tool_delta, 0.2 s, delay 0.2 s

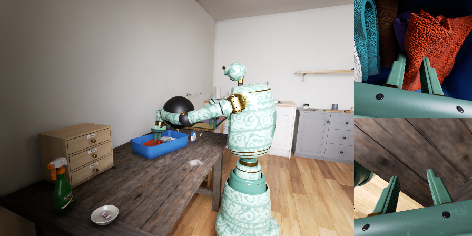R 313 402 1655, 1 100 0, -49 0 87, 44. L -156 462 1430, -19 98 -11, -67 -21 -71, 23. Base. Camera 539, 0 19 98, 100 0 0

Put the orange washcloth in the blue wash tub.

R500500500 L500497495501500500517 B500500500
